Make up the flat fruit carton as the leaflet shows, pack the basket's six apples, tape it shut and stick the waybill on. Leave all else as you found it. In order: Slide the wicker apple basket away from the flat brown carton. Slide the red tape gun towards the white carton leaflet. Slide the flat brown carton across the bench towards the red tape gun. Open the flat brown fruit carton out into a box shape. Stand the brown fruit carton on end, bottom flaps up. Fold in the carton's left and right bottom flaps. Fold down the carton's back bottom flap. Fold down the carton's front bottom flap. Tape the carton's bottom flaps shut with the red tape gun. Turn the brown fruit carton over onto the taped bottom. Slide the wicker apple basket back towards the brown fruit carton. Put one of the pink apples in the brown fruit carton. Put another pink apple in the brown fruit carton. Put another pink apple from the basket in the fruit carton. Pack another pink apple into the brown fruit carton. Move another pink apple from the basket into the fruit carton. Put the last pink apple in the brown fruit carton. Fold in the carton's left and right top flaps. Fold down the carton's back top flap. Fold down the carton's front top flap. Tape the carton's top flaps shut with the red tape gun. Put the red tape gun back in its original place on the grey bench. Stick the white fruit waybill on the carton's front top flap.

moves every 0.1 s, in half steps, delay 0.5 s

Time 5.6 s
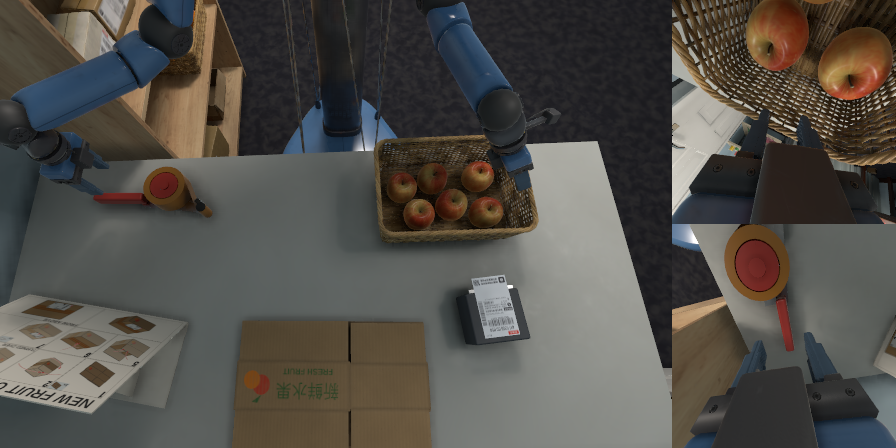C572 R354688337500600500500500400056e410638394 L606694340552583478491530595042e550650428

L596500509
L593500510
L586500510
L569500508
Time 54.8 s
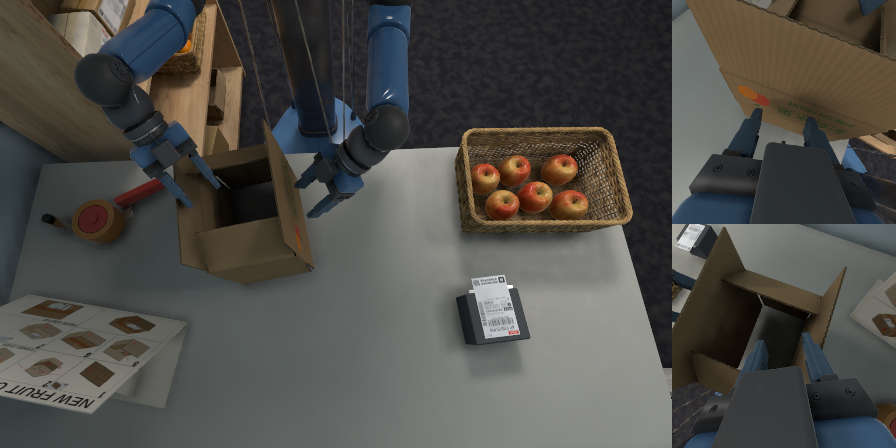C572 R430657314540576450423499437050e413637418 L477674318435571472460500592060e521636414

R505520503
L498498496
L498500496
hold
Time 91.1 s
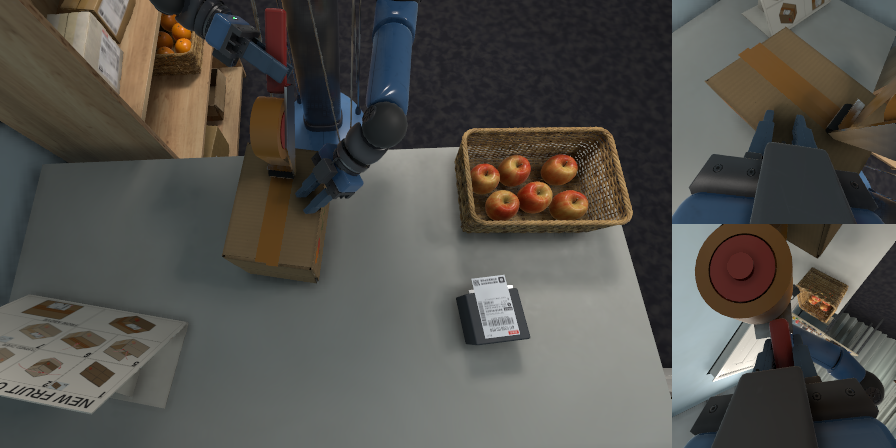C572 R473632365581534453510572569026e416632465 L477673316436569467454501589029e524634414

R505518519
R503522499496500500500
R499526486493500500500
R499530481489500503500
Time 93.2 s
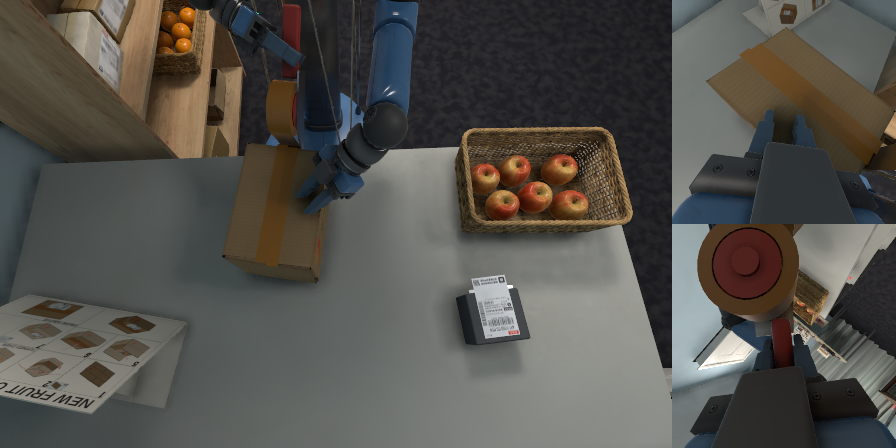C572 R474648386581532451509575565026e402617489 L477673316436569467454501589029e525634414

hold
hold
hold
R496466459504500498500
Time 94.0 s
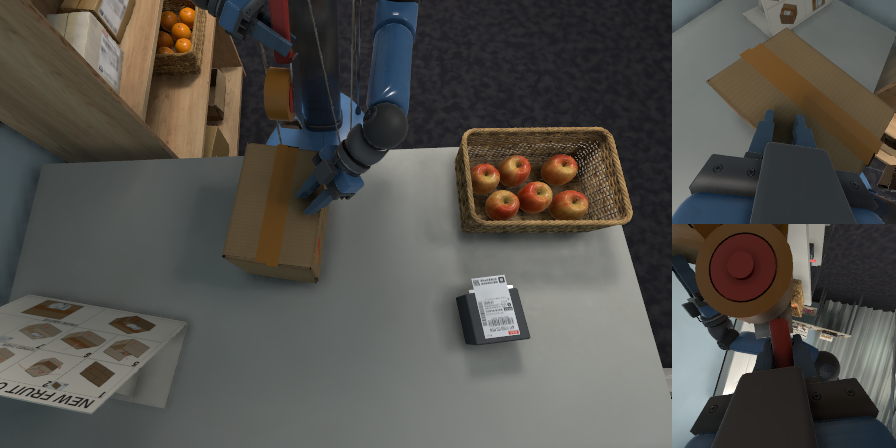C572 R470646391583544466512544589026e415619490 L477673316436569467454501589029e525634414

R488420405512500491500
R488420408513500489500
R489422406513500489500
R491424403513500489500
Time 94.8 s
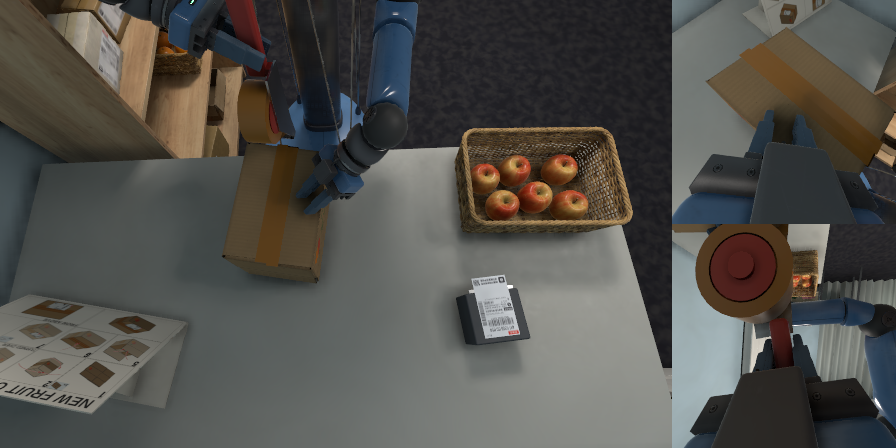C572 R466613353588542478514521597026e419637428 L477673316436569466454501589029e525634414

R494444390512502486500
R495456384511502485500
R495472380511504485500
R499494377507504488500
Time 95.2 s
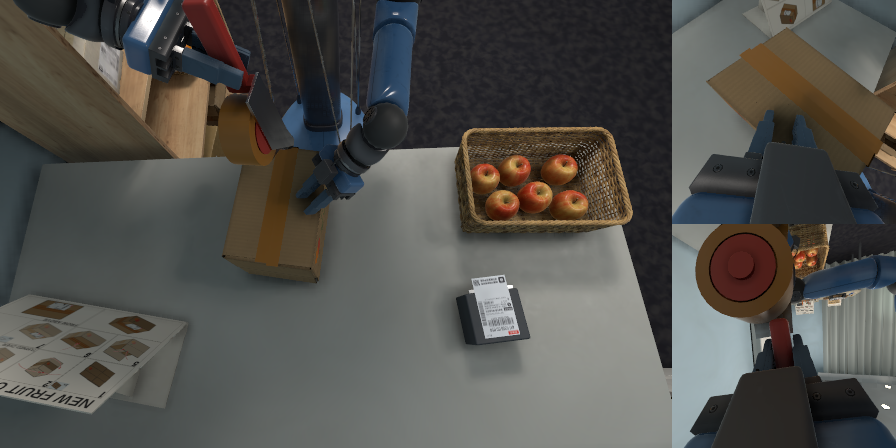C572 R464599334591537483515509598026e417633405 L477673316436569466454501589029e525634414

R501516378502502492500
R503542386498502496500
R506568397494502503500
R506590413490502510500
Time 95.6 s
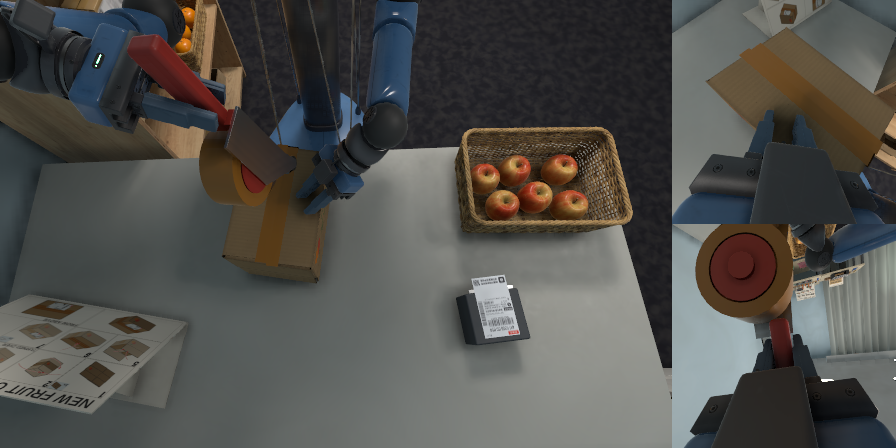C572 R463587306595527486516496599026e414618378 L477673316436569466454501589029e525634414

R504606429485500514500
R500620447483500522500
R496626467483500529500
R489628496489498531500
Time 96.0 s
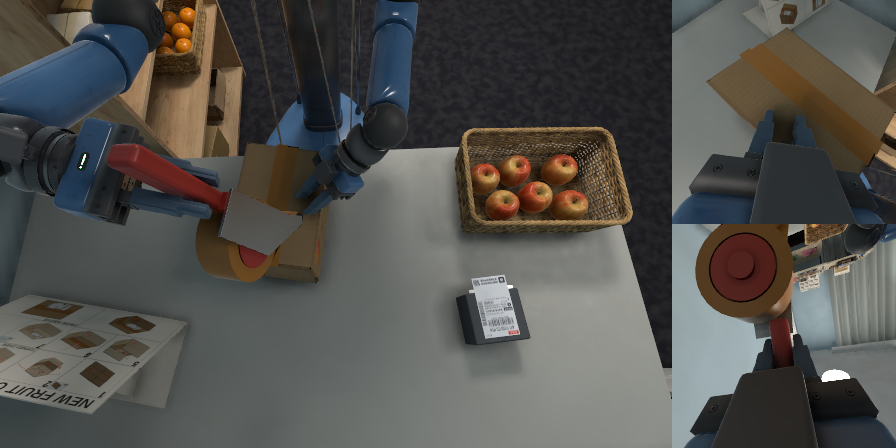C572 R463595282596524485516496599026e414606366 L477673316436569466454501589029e525634414

R484618516496498528500
R487574515499498518500
R495524504
hold
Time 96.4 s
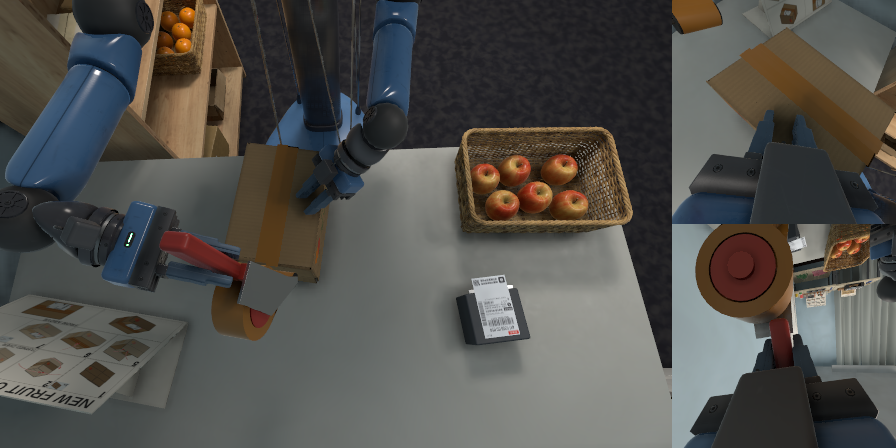C572 R463619270591537482516510598026e415599360 L477673316436569466454501589029e525634414

hold
hold
hold
R500502496
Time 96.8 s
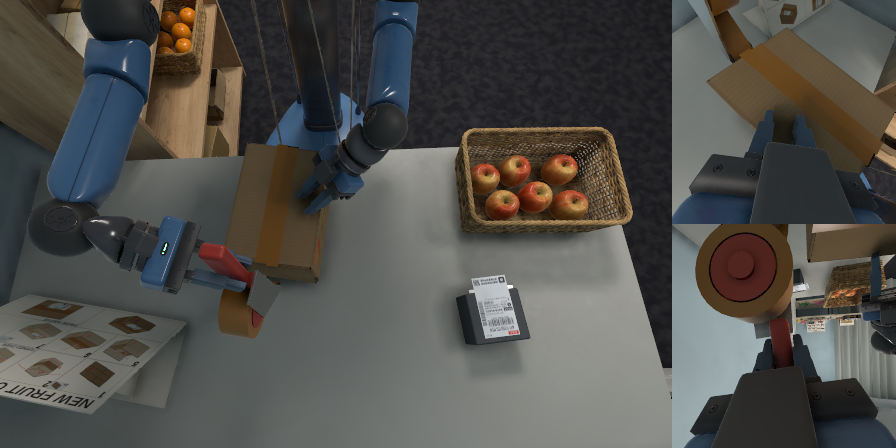C572 R461635273586548482513513598026e415602363 L477673316436569467454501589029e525634414

hold
R500502496
hold
hold
hold
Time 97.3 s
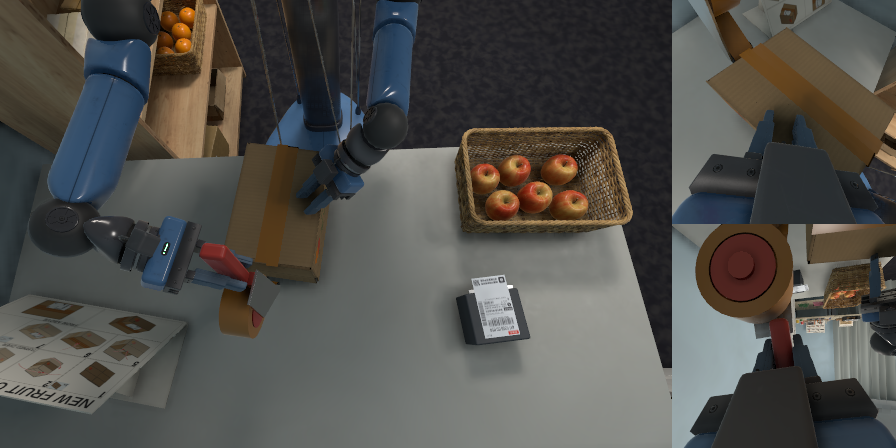C572 R461635273586549482512514598026e416602362 L477673316436569467454501589029e525634414

R504504516503500499500
R507510536505498499500
R507508536505498499500
R506500526503500499500
R504502521504500498500
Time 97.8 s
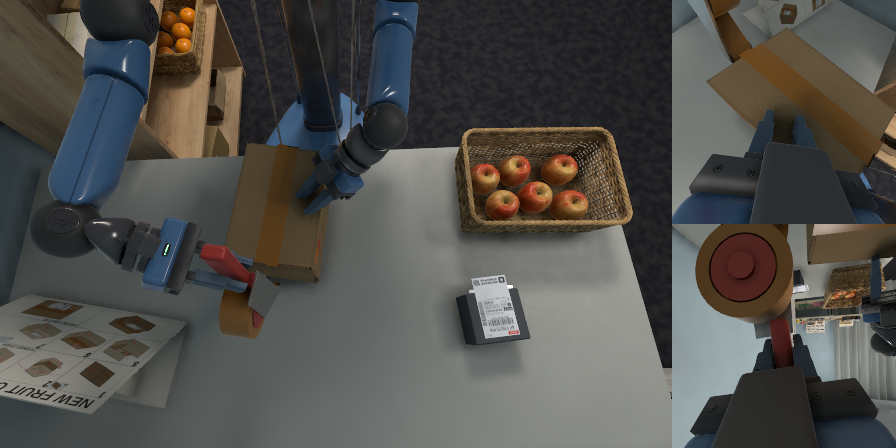C572 R461636273586549482512514598026e416602362 L477673316436569467454501589029e525634414

R504504521508498498500
hold
hold
hold
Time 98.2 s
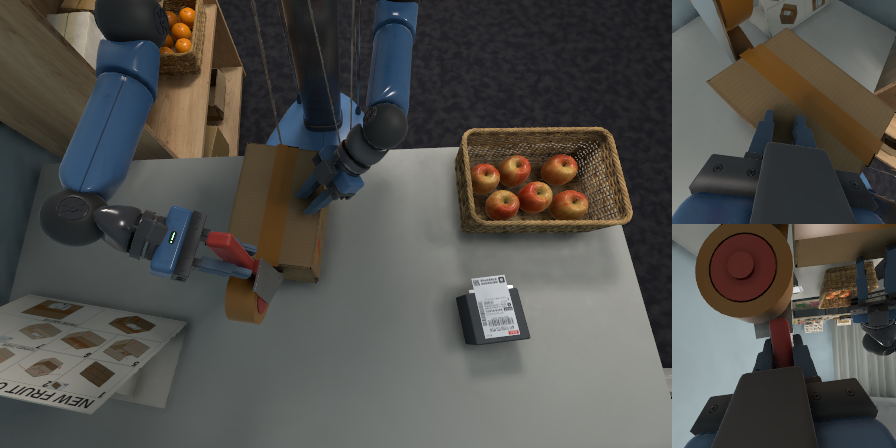C572 R462636279586549484512512599026e416610369 L477673316436569467454501589029e525634414

R501484505507498500500
R500466507505500499500
R500454507503500499500
R501452505498498499500
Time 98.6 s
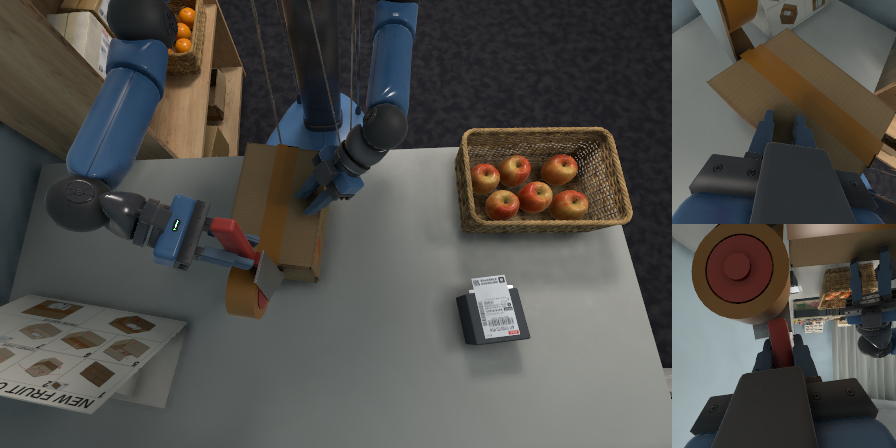C572 R463637282586548483512513598027e417612371 L477673316436569467454501589029e525634414

R504452514496498500500
R505460524493500500500
R506482542488500500500
R508500558484498500500
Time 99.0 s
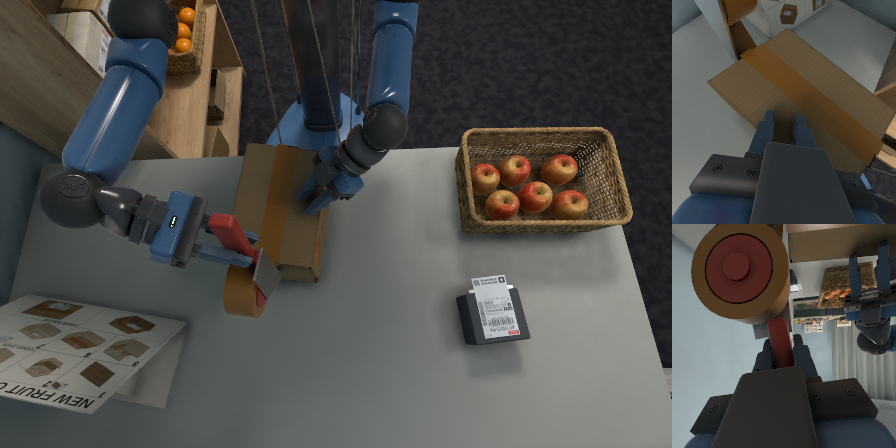C572 R463633282586549482513514598027e417613372 L477673316436569467454501589029e525634414

R510510575481498501500
R513514590480500502500
R515516599483500502500
R514516596486498501500
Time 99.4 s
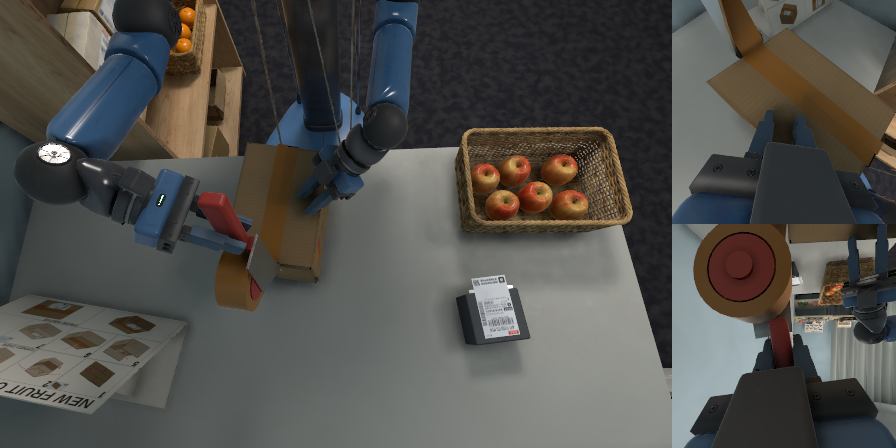C572 R463623286585548479512520597026e417615375 L477673316436569467454501589029e525634414

R512516576490498501500
R509514553493498500500
R507512541496498500500
R507512541496500500500
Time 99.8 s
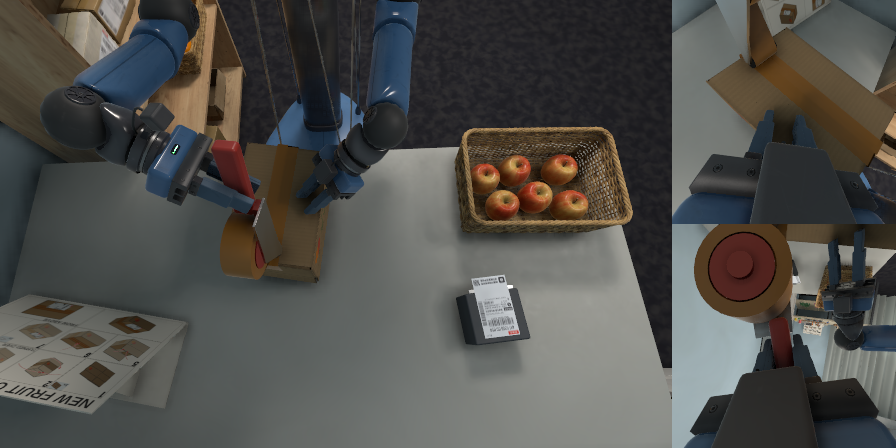C572 R465623303584546472512535593026e418627392 L477673316436569467454501589029e525634414

R508514551495500501500
R510516563493500500500
R511518580490500501500
R513522593487498502500
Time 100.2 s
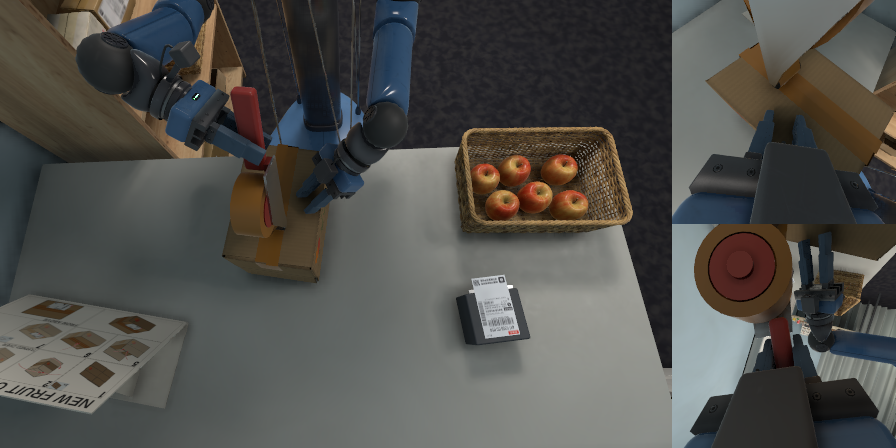C572 R467625321584543467511546588026e419635411 L477673316436569467454501589029e525634414

R515526606483498502500
R515530615480500502500
R515530615480500502500
R515528610485498503500
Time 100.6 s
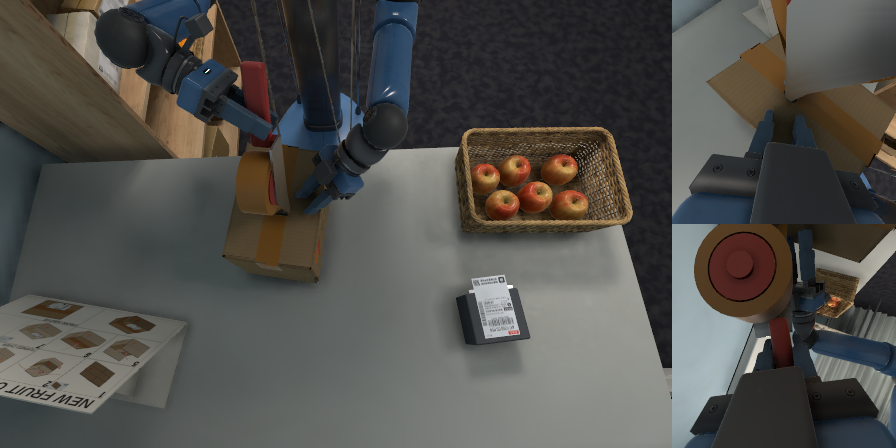C572 R469626335583541463511554583026e420638432 L477673316436569467454501589029e525634414

R514524600490498501500
R513520590493498500500
R511518573496498500500
R508514558500500500500
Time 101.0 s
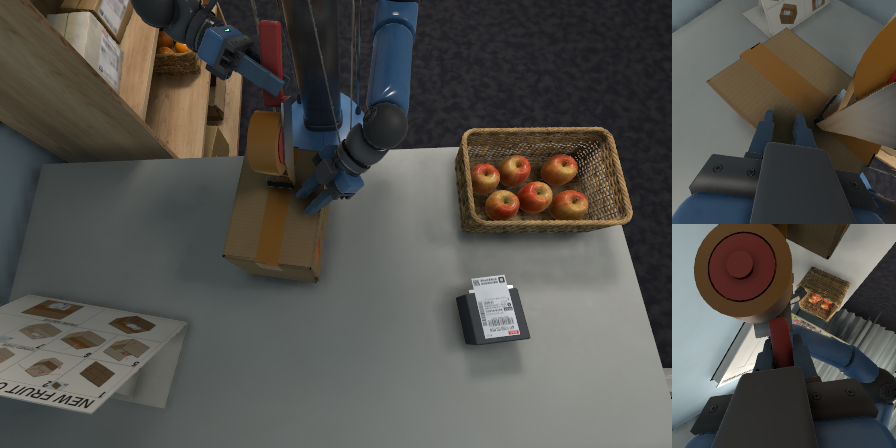C572 R472631360582535455510569572026e416632466 L477673316436569467454501589029e525634414

R506516538
R502518520497500501500
R502526501495498501500
R501528487493500500500
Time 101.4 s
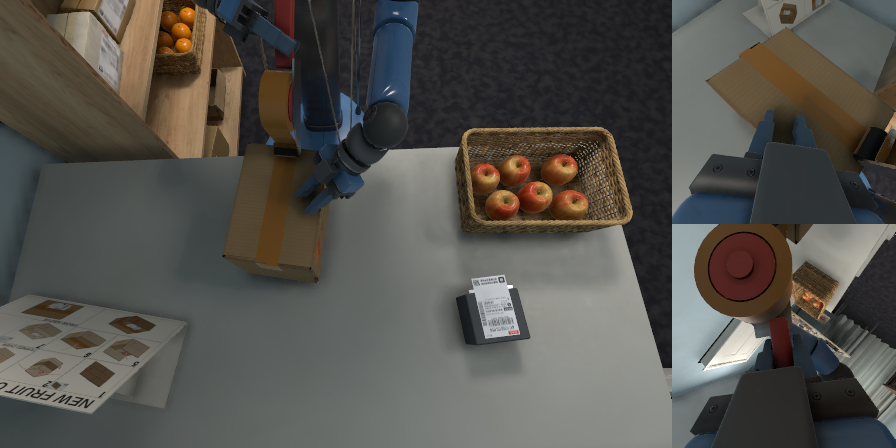C572 R475634380582531452508577564026e407621485 L477673316436569467454501589029e525634414

R500530479490500501500
R498530480487500502500
R496526479490500501500
R497518477
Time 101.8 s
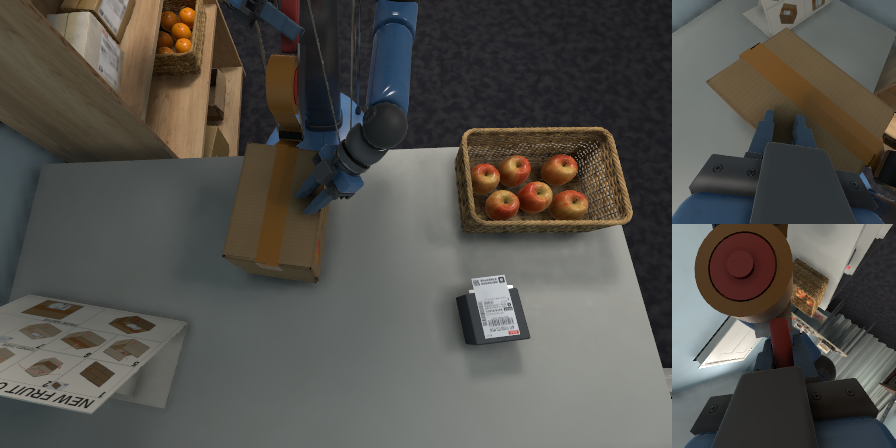C572 R476638390582532452508576564026e393614489 L477673316436569467454501589029e525634414

R498512480492502502500
R499512486487502502500
R500506488
hold
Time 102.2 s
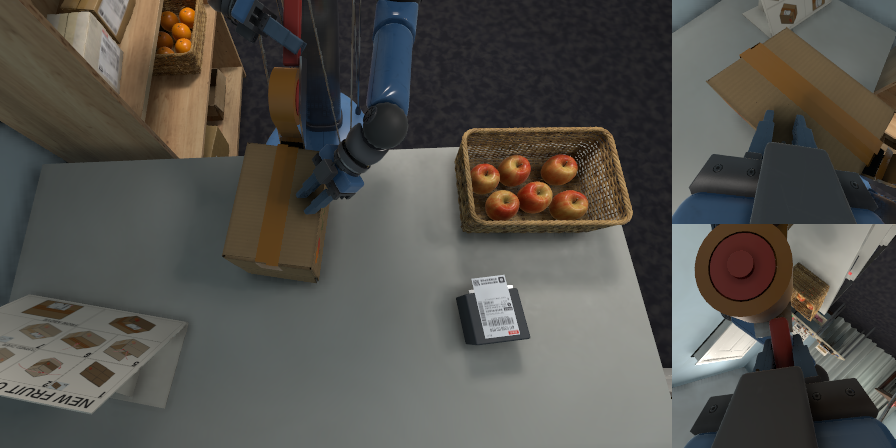C572 R476645388582529451507580559026e396616489 L477673316436569467454501589029e525634414

hold
R495488504507500500500
R489482519523500500500
R487484527537500496500
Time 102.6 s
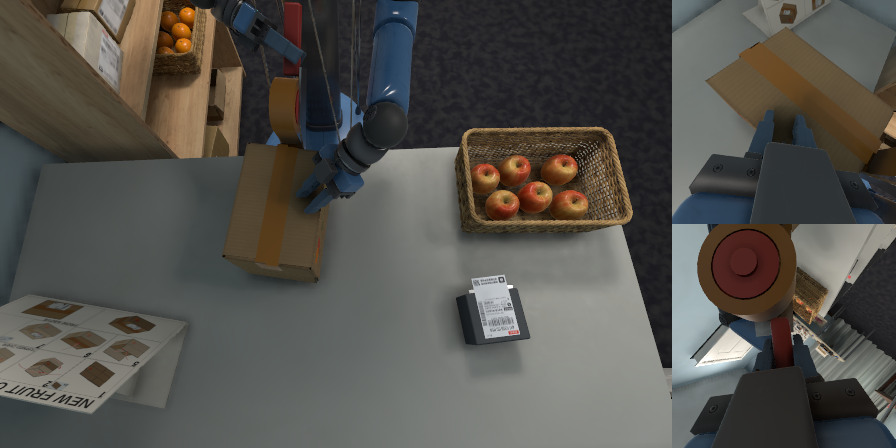C572 R475649386582529451508580559027e399617488 L477673316436569467454501589029e525634414

R486486524543500493500
R486492520545500494500
R486496513542500494500
R491498504525500496500
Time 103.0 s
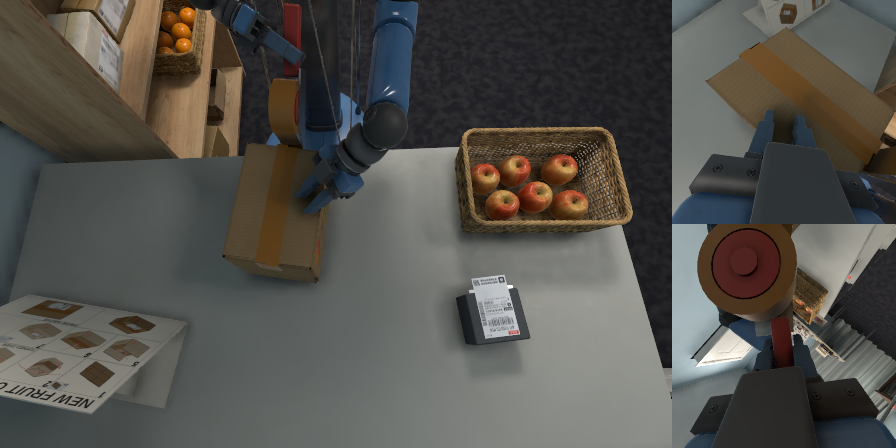C572 R475649387582530451508578562026e400617489 L477673316436569467454501589029e525634414

hold
R499500497500500500500
hold
hold
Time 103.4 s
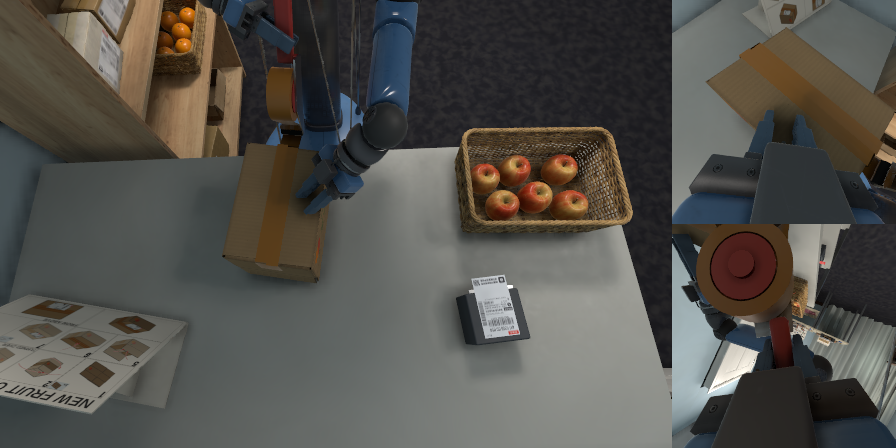C572 R471647394583543465511550586026e414617492 L477673316436569467454501589029e525634414

R464538486502496524500 L501492505503502499540
R425578473505492551500 L502462504501506505540
R411588467505492560500 L506448497496518523540
R405584468505492560500 L513454498491528539540
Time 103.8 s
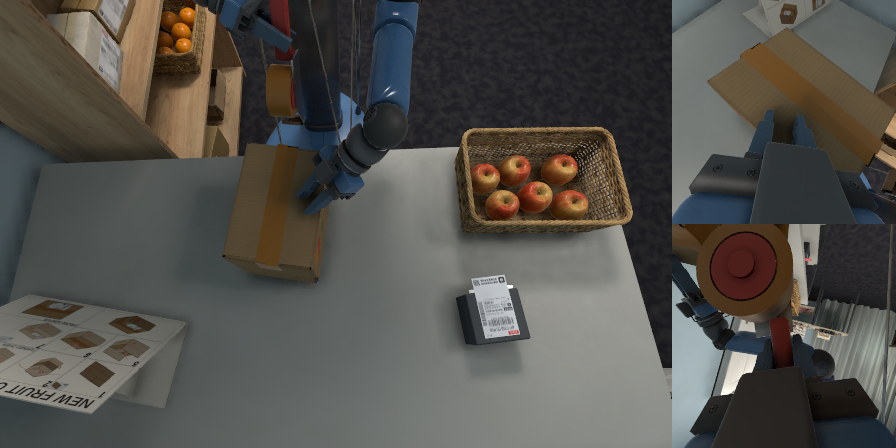C572 R470647394584544468511543590026e416617492 L477673316436569467454501589029e525634414

R400580465505494560500 L517454498488530549540
R397574462504496558500 L522452499488530549540
R397566455501496554500 L528446495488530549539
R395560449502496549500 L535440495490532550500
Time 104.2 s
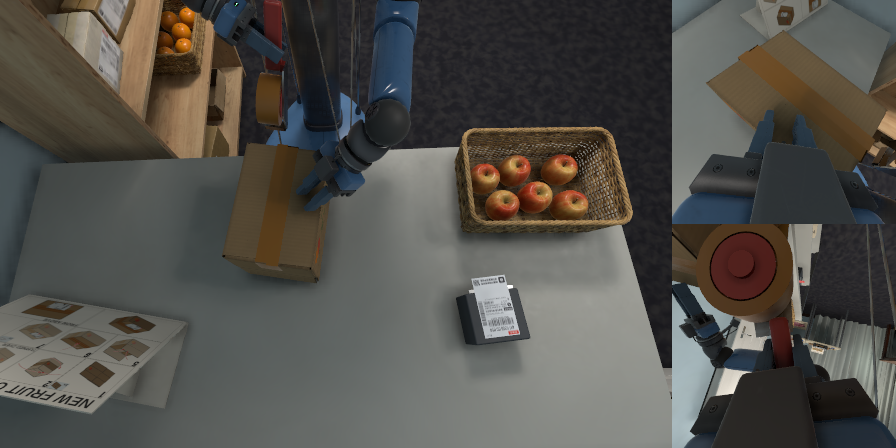C572 R460658391571565473498541591026e423622485 L477668317432566469458499591029e526634413

R394552444502496545500 L544438500491532548500
R394544439500498539500 L548440505491530543500
R395536437499498534500 L532462505496518528500
R395530437499498530500
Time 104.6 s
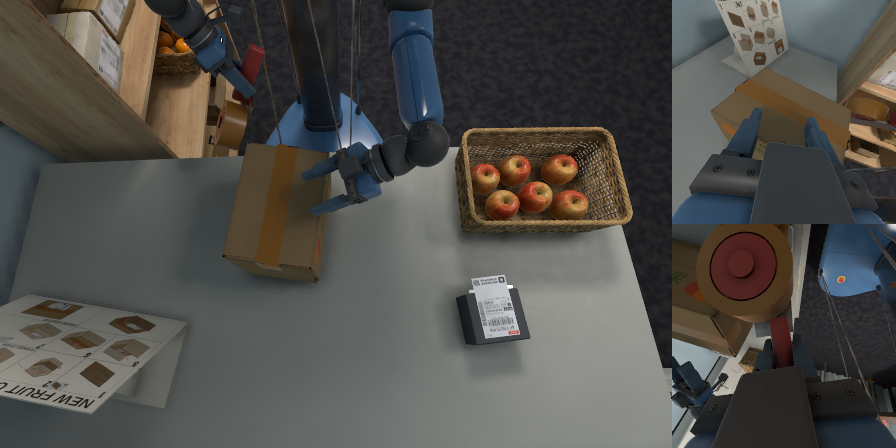C572 R438675383539590479478531592026e424629473 L482657316408536484481495598077e531630403

R395524437499496525500 L500500504
R395520437500496521500 L498500503500500500500
R396518436501496519500
R395516435502496517500
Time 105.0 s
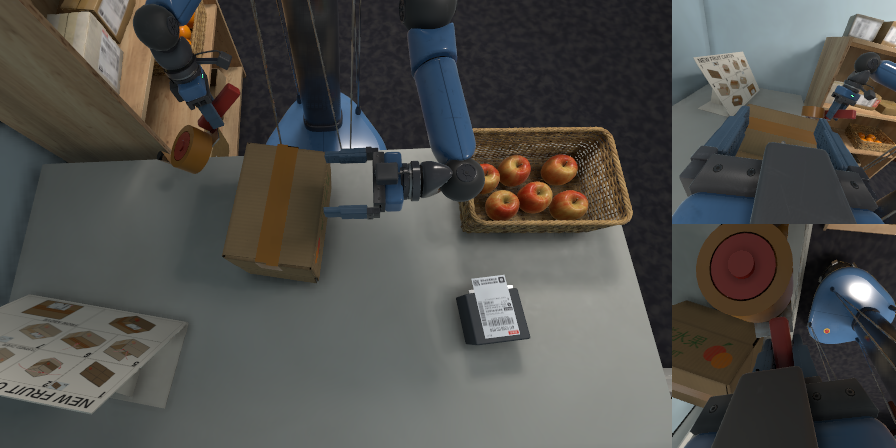C572 R416686370511598481468521592026e425634458 L491644316400502504504500600094e537623389

R394514436501494514500
R394512439502494513500
R391512444504492514500
R393518450504492516500
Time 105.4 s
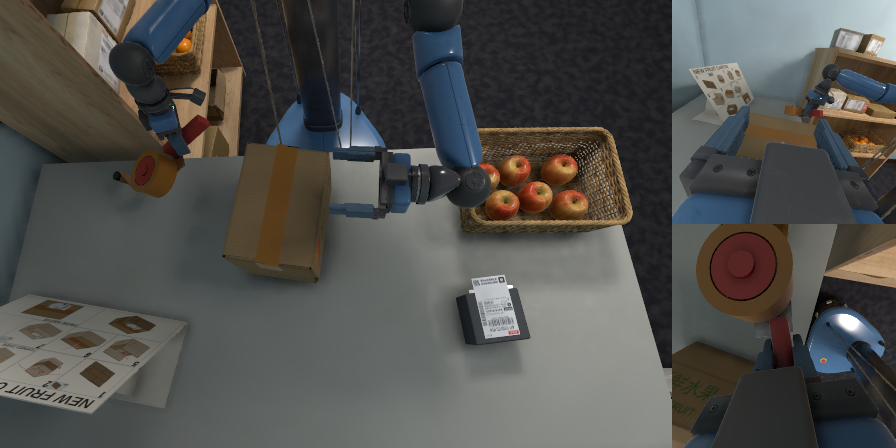C572 R396692358498598482463516591026e423637444 L492644316400500505505500600094e537622389

R409534462501492522500
R432552474497494526500
R468568491488496532500
R499572502481498537500
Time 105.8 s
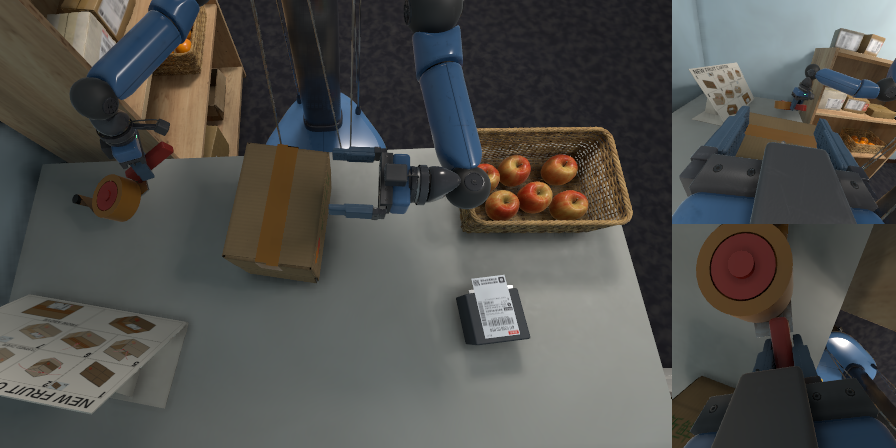C572 R373696344490598485458510590026e415637425 L492644316400500505505499600094e537622389

R511562509481500533500
R507544504486500524526
R504524500
hold
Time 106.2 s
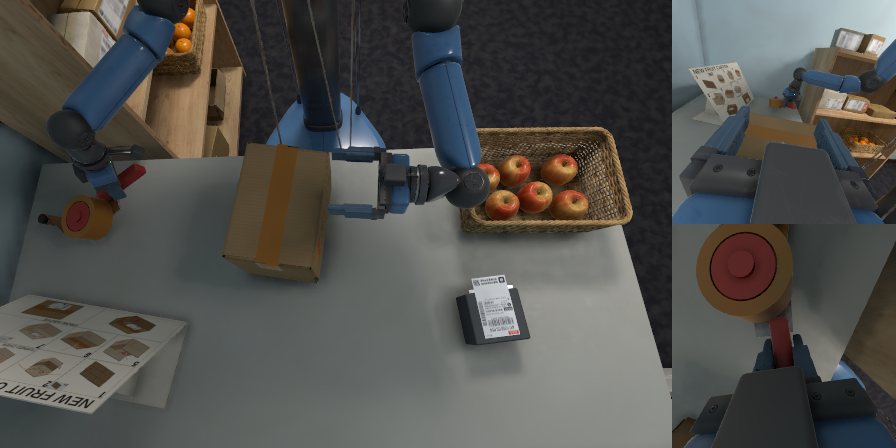C572 R354705335478597486452501588026e406634412 L491644316400500505505499600094e537622389

hold
hold
R501500503500500500500
hold
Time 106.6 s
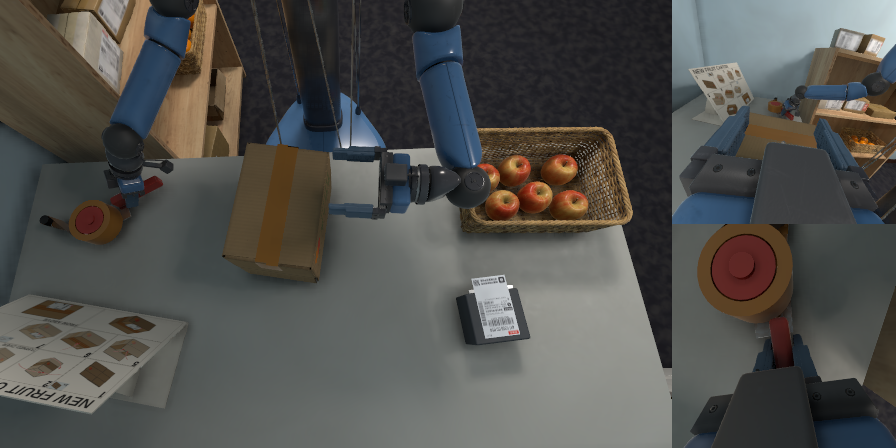C572 R354719336457587476452500588026e411635416 L492644316400500505505500600094e537622389

hold
hold
hold
hold
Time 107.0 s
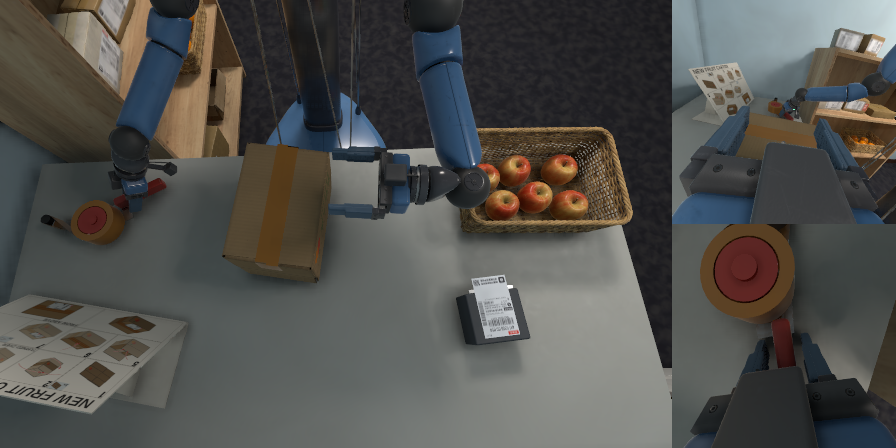C572 R354720336456586475451500587052e411635416 L491644316400500505505499600094e537622389

R501498503
R500498504
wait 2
R500456500
R504414498497496501540
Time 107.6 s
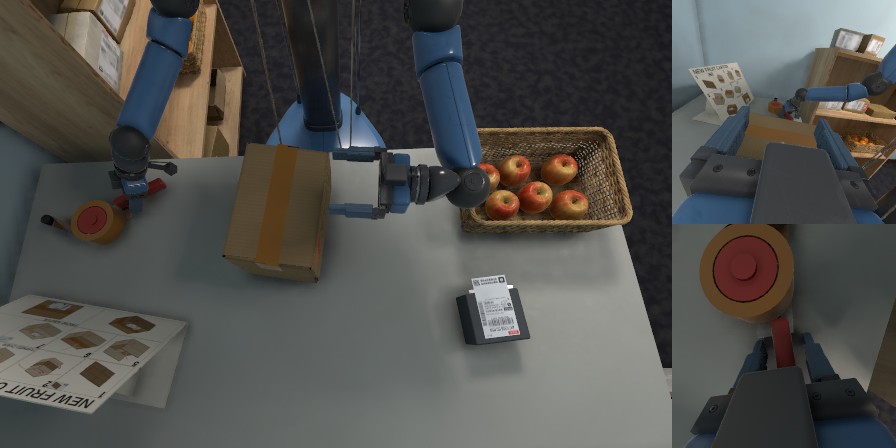C572 R354720336455586475452500587052e411635416 L491644316400500505505499600094e537622389

R531406483488478497540
R561412470478458494540
R579422463471446495535
R588428459467440493500
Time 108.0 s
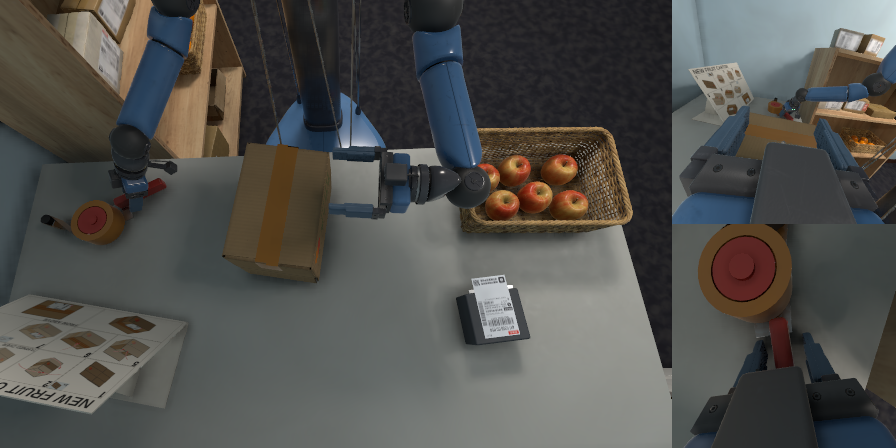C572 R354720337455586475452500587052e411635417 L492644316400500505505500600094e537622389

R592430456466438492500
R593428459463438492500
R594428464463438492500
R597424468464438491500
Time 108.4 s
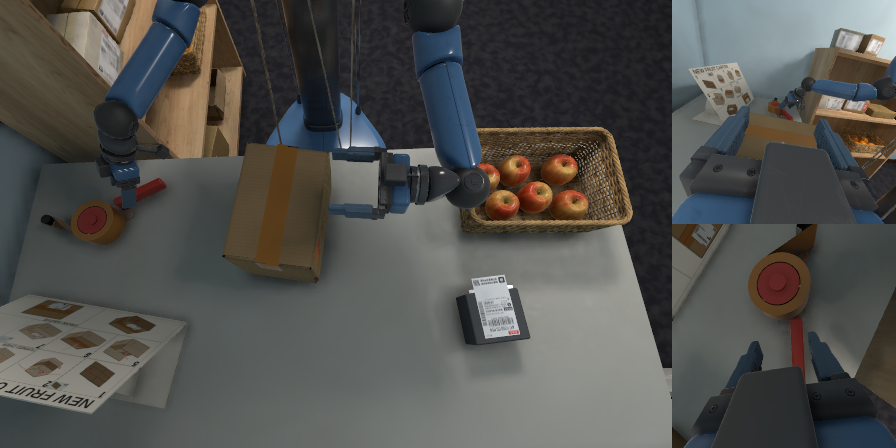C572 R361701333463584461438509578073e416637427 L491644316400500505505499600094e537622389

R598420474464438491500
R595420479463438492500
R588422484464438491500
R582426490464438491500
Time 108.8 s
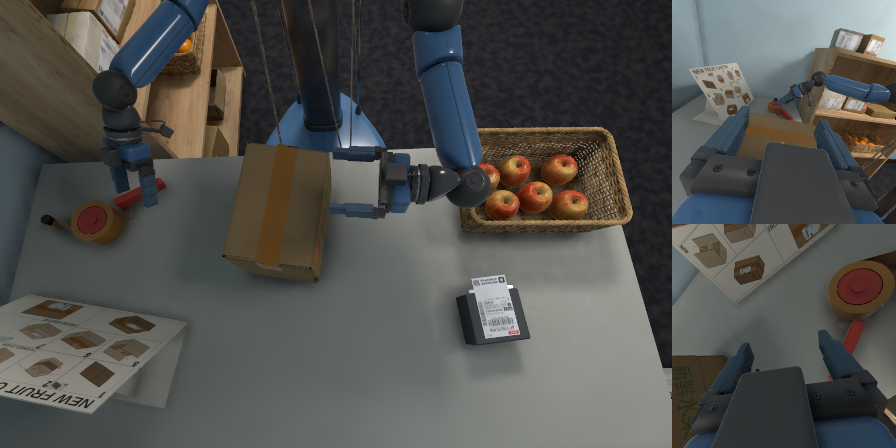C572 R384684323497569427410530532094e421638438 L492644316400500505505499600094e537622389

R575436495464438491500
R568442498465438489500
R559450502465438489500
R553458505464438491500
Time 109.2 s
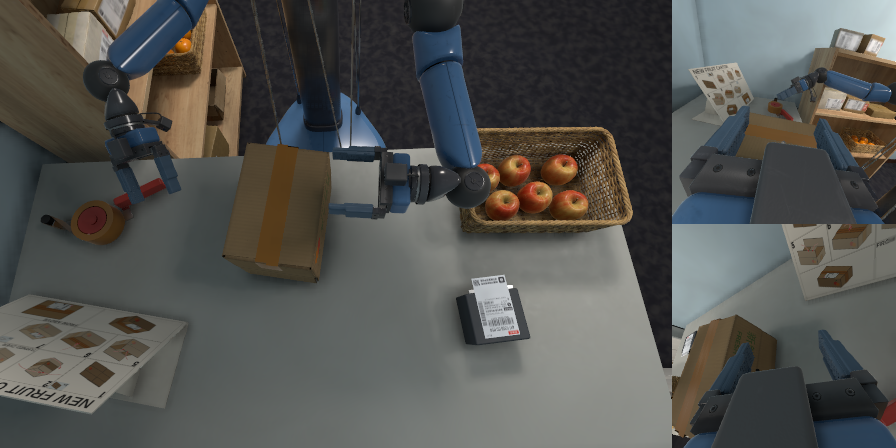C572 R402669318532550419408537486094e421638436 L492644316400500505505500600094e537622389

R544464507466438492500
R539470509466438492500
R534476508466438492500
R527480509470444492500
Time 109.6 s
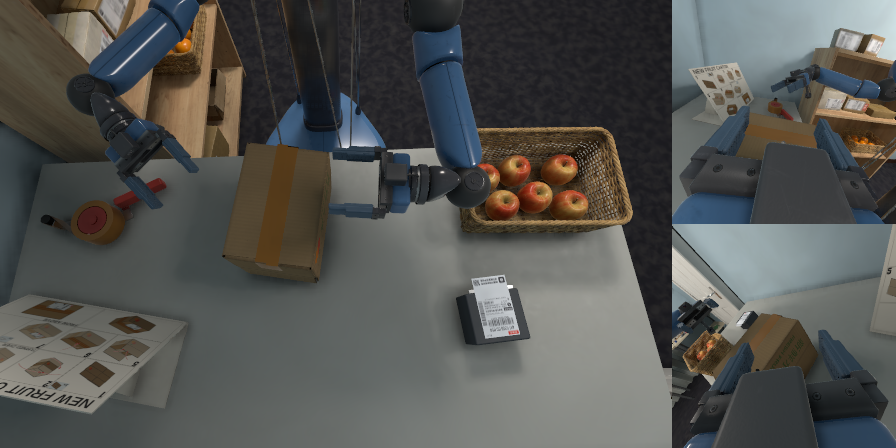C572 R419654317570526433429532438094e416637427 L492644316400500505505500600094e537622389

R515488506481466496500
hold
hold
R500498504500500500500
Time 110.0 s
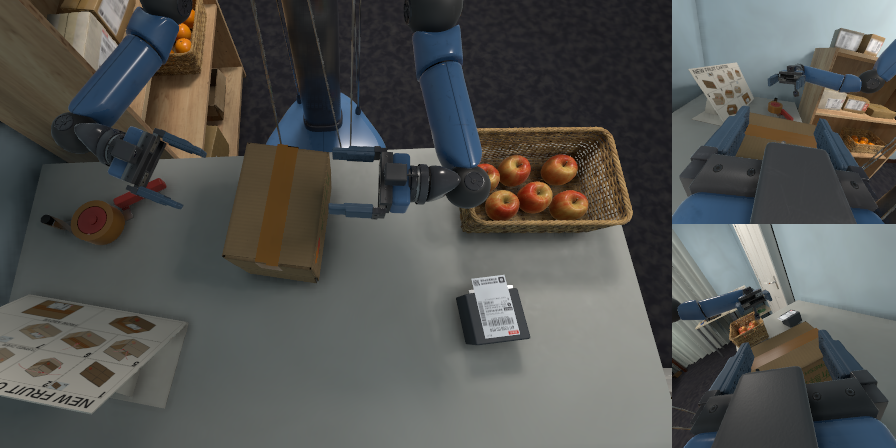C572 R430646319597505475474511404094e406631403 L491644316400500505505500600094e537622389

hold
R500506500 L500504500
R499516497e500516500 L501516498e500516500
R499526497e500530500 L501526498e500530500
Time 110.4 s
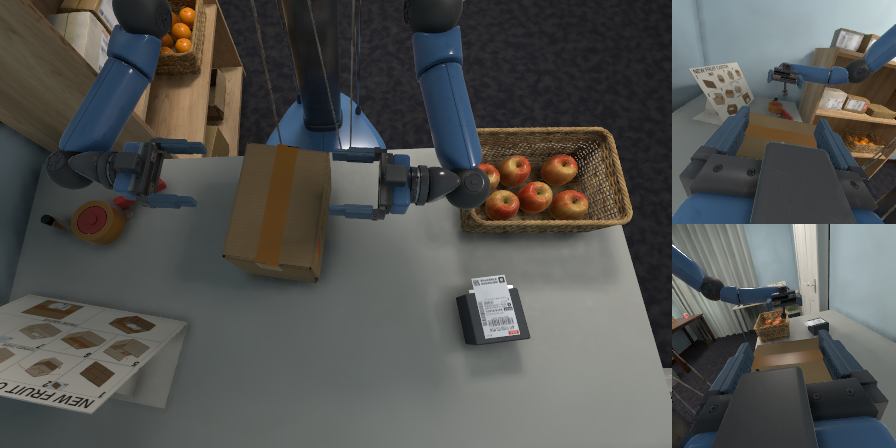C572 R433644319600500495495500400094e404627395 L492644316400500505505499600094e537622389

R500534500e500540500 L500534500e500538500
R500542500e500540500 L500542500e501538498
R499552502e499540497 L499552502e500538496
R500546500e500540500 L500546500e501538498
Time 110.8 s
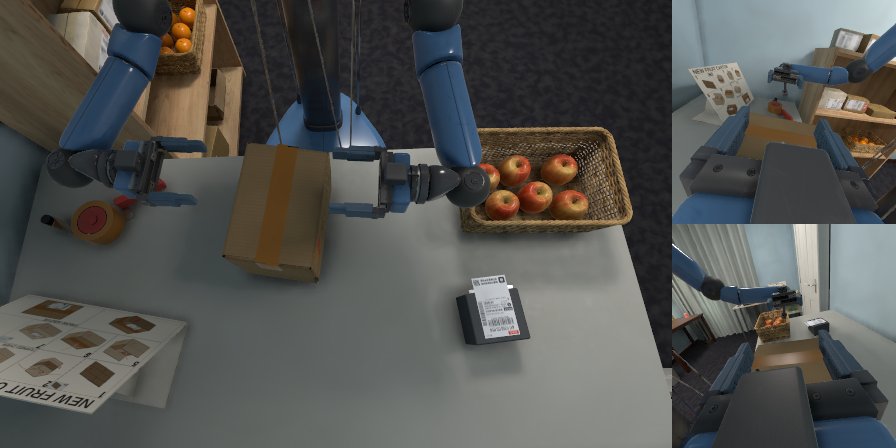C572 R433645320600500495495500400094e404628395 L492645316400500505505500600094e537624389

R500538500e500540500 L500540500e500540500
R500538500e500540500 L500538500e500540500
R500540500e500540500 L500540500e500540500
R500540500e500540500 L500540500e500540500
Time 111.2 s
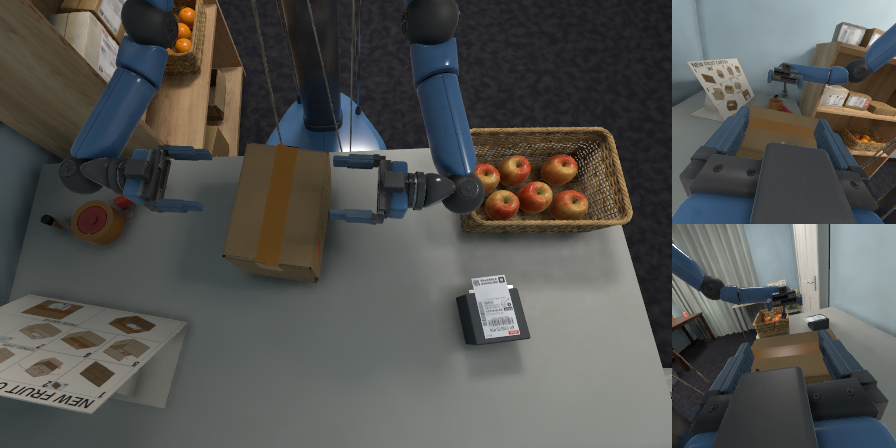C572 R433654320600500495495500400094e404637395 L492654316400500505505499600094e537632388

R502542501e500540500 L501540503e500540500
R500538500e500540500 L501538503e500540500
R500536500e501540503 L500536500e500540500
R499536502e501542503 L500538500e500540500
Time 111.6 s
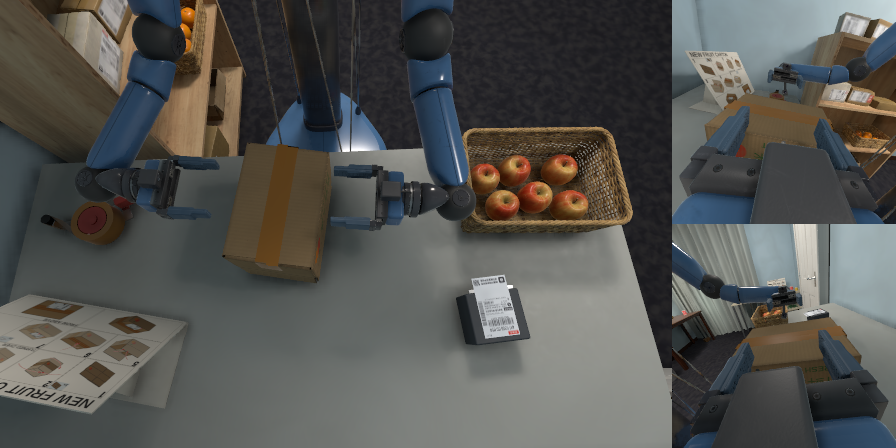C572 R433663320600500495495500400094e404646395 L492664316400500505505499600094e537641388

R499538502e500540500 L500538500e500540500
R500540500e500540500 L500538500e500540500
R500540500e500540500 L500540500e500540500
R500540500e500540500 L500540500e500540500
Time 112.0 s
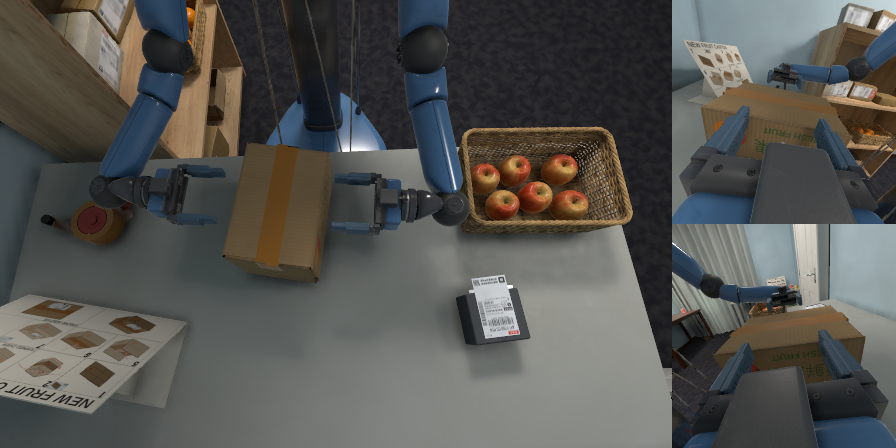C572 R433672320600500495495500400094e404655395 L492673316400500505505499600094e537650388

R500538500e500540500 L500538500e500540500
R500538500e500540500 L500538500e500540500
R502538501e502540501 L499538502e500540500
R502534501e501540503 L499534502e499540502
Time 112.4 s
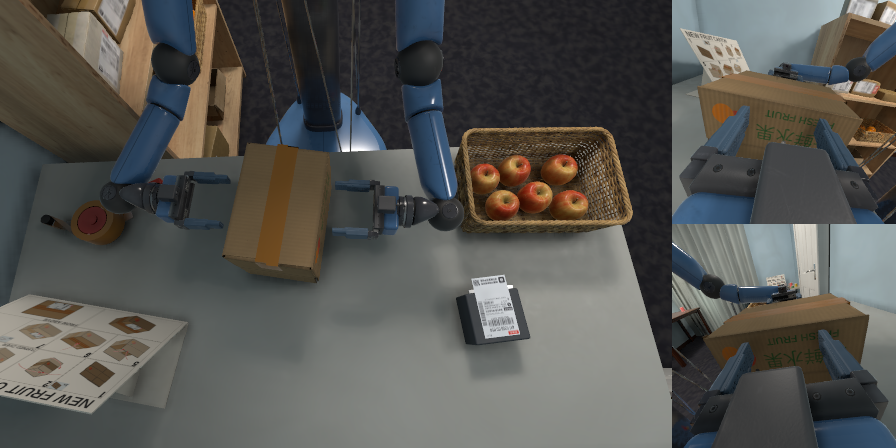C572 R433681320600500495495500400094e404664395 L492681316400500505505499600094e537659388

R500524500e501538503 L500524500e500540504
R499510502e501524503 L500512500e501524503
R499502502 L502502501
hold
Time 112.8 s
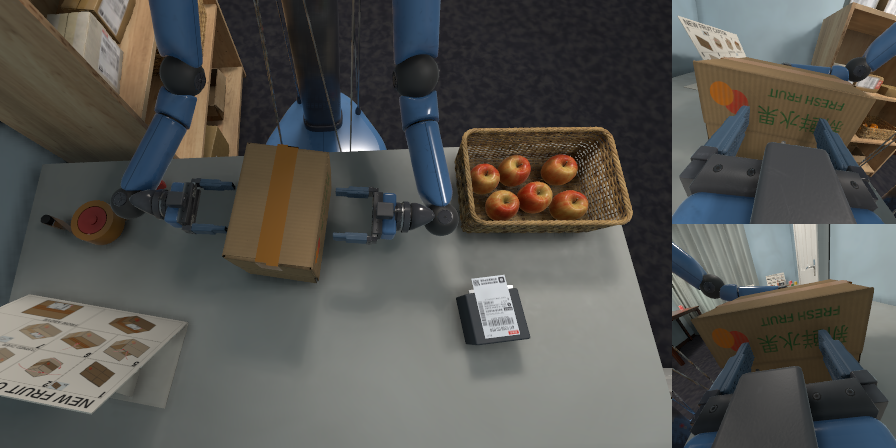C572 R433689320600500495495500400094e404671395 L492689316400500505505499600094e537666388

hold
hold
hold
R519500499 L482500503498500499500
